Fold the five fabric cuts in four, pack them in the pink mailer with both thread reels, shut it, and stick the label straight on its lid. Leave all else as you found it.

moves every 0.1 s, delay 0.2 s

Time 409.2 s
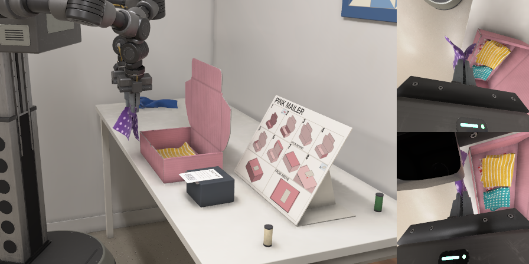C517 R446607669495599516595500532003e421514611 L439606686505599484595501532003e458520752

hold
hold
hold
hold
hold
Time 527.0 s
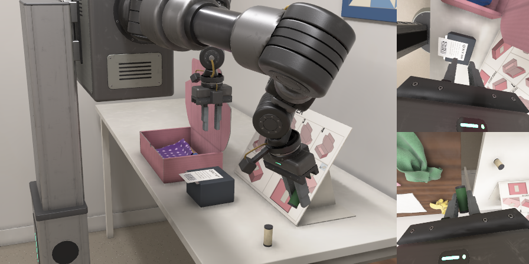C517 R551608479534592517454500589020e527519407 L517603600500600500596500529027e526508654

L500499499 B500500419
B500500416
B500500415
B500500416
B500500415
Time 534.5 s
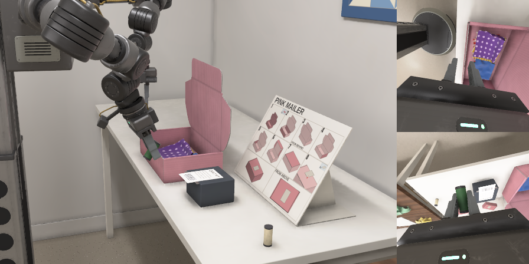C517 R479608564535592516458500591020e452519494 L449603686500600500597500525027e460508739

B500500527
B500500519
R500499499 B500500510
L500499499
hold
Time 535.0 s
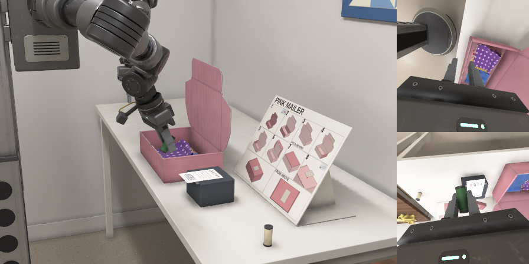C517 R485608574533592519450500587020e464519501 L444603692500600500594500534027e450508747

R499500499
hold
hold
hold
R500500502 L500500501
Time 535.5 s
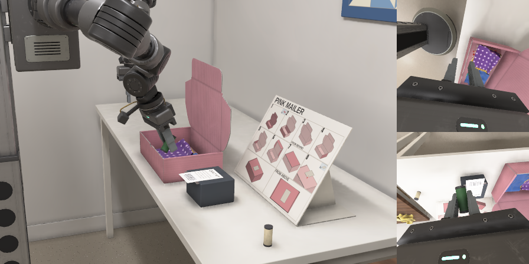C517 R485608573533592519450500587020e464519501 L444603692500600500594500534027e450507746

R500500503499499500500 L500500501500501500500
R500500507498497500500 L500499503501503500500
R500499510498496500500 L501499505501505499500
R500499514497495500500 L501499507501506499500
R500500518496494500500 L501499509502507499500
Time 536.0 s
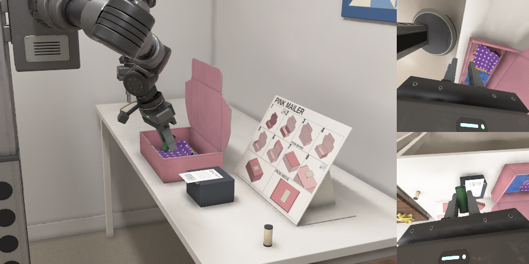C517 R484608576533593519447502585020e468520504 L444603693500600501595500530027e450507747

R500500523495492501500e541496537 L501499511502509499500
R500500525495490501500e543487546 L502498512502510499500
R501500528494489500500 L503498514503512498500
R501500530493488500500 L502498516503514498500
R501499533492487501500 L503497517504515498500e497488503
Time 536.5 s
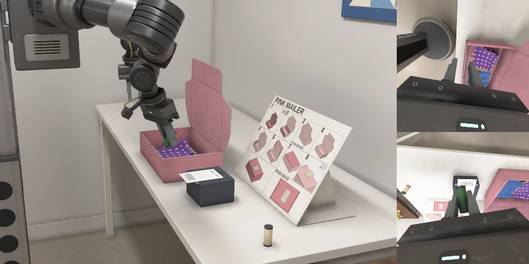C517 R485608586530594516435508576020e487517523 L445602698503600504599497515027e448506749

R500500534492486501500 L503498517504515498500e497484503
R501500535493486500500 L503497517504516498500e496484505
R501500533493486500500 L502497517503515498500
R502500533493486501500 L502497518504515498500
R502500533493485501500 L503498517504516498500
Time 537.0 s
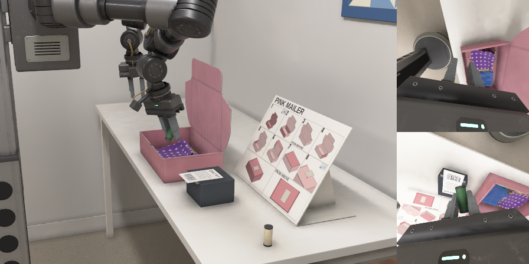C517 R485608603526596510419516557020e502513554 L447601707508599509599493488027e446500752

R503501534493485501500 L503497517504516498500
R503503534493485500500e505497547 L503497517504515498500
R502505536494484500500e504498546 L503497517504515498500
R502506536494484500500 L503497517504516498500
R503508536494484501500 L503497517503516498500
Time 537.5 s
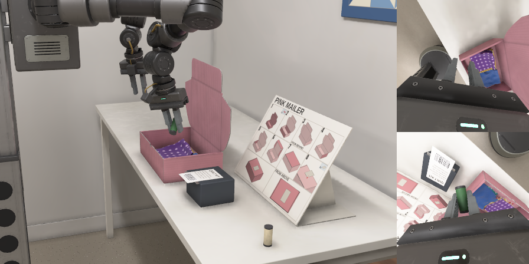C517 R487609620523597505407520532020e506511578 L448599715514598512592492461027e442499758

R504509535493484501500 L503497517503516498500
R504511533494484501500 L503497517504516498500
R504512531494485500500 L503497517504516498500
R505514528494485500500 L503497517504515498500
R506515525494486500500 L503497517504515498500e483499517
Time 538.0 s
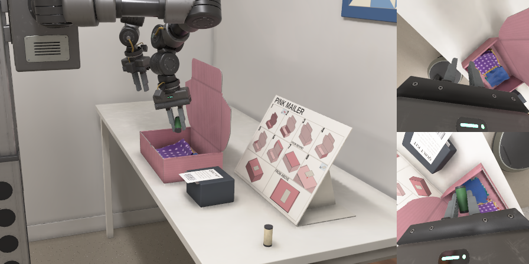C517 R489614637521598500402521503020e504514596 L450598724521597513577492436027e435499766

R506516520494487501500 L503497517504515498500e482499517
R507518517494488501500 L504497516503516497500e479501518
R509522513494488501500 L503498516503516498500
R510529510493489501500 L503497516504516498500
R510535507493491501500 L503497516504515498500e473509521
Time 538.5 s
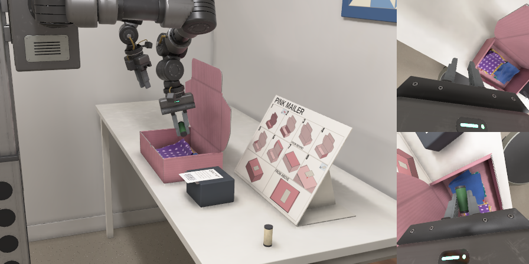C517 R492622647520598494404519481020e501520608 L452597731527595513559494419027e425500775

R509538506494492501500 L503497515503514498500
R507535503496495501500 L503498513503512498500
R504531502498498500500 L502498512503511498500
R502526500499499499500 L502498509502510498500
R501522499499500499500 L502498508502509499500
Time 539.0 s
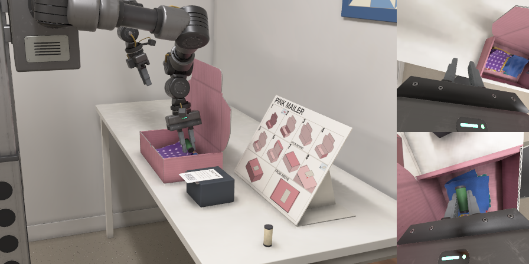C517 R496640650519597486407513467020e496533616 L453596740534594511536498407027e413503784

R501517499e494519501 L501498506501507499500
R501514500e496517497 L501499505501505499500
R500510500e497512497 L500499504501503499500
R500506500 L501500502501502500500
R500502500 L500500500500501500500
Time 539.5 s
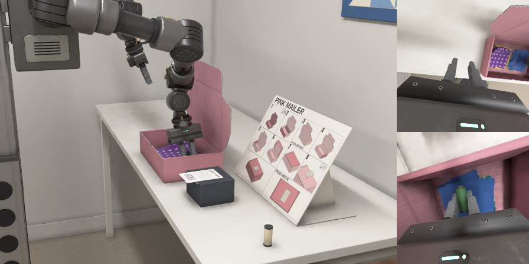C517 R496649650520597485407514466020e493541616 L454595743536593509525500403027e406504787

L500500500
hold
hold
hold
hold
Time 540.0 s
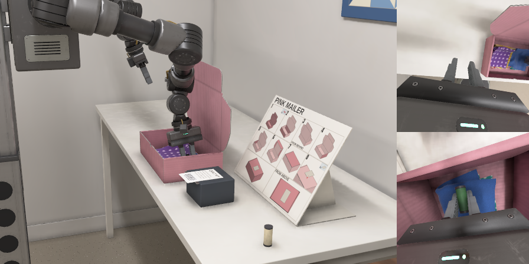C517 R496650650520597485407514466020e493541616 L454595743536593509524500403027e406505788

R500501500
R500502501
R499504502
R499504502
R499504502
R500503502
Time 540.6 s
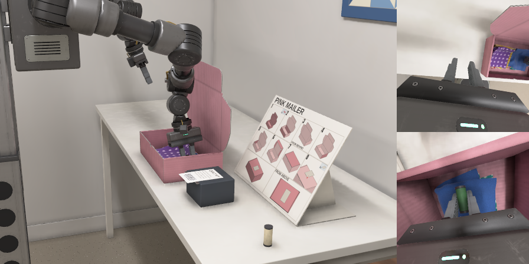C517 R496651651520597485407514466020e492542617 L454595743536593509524500403027e406505788

R500503501
R500502501
hold
hold
hold
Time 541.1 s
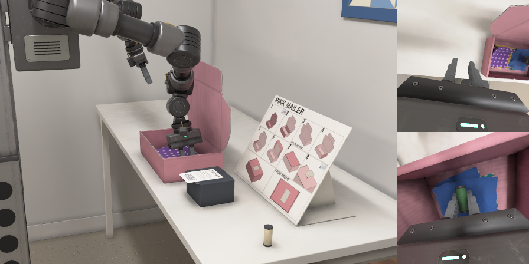C517 R496652651520597485407514466020e492543618 L454595743536593509524500403027e406505788

R500500500500500500513
hold
hold
hold
hold
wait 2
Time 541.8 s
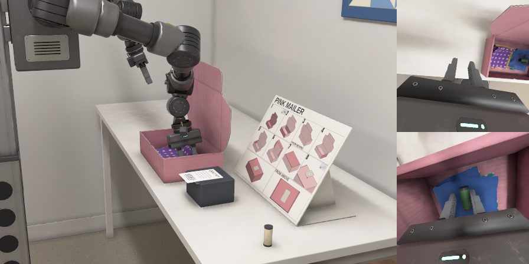C517 R496652651520597485407514466033e492543618 L454595743536593509524500403027e406505788

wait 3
R499498500
R499495501
R498490502
R496484503
R495478503
R495475502
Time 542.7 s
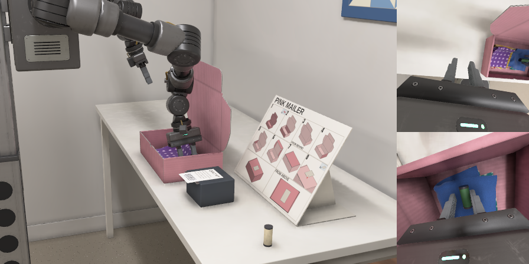C517 R495648652520597485407514466033e493541618 L454595743536593509524500403027e406505788

R496474500
R497474498501501500500
R497473496502502500500
R497473495504502500500
R498474494504502500500
